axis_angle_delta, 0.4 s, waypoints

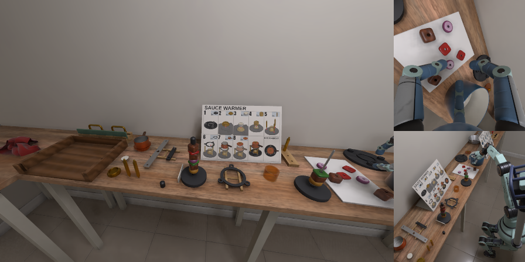R 470 -478 155, 64 -9 -77, 32 -88 36, 48, tips 0 -34 146, 26 15 145, -27 15 146. Base. Camera 100 210 478, 88 0 -47, 0 -100 0

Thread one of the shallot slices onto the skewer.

position: 0.0 -3.0 -6.8; rotation: 0.65 -0.67 0.37 0.9; gripper: 5.3; thumb: 0.0 0.0 0.1; index: 0.3 0.2 0.1; middle: -0.3 0.2 0.1
base: 0.0 0.0 0.0
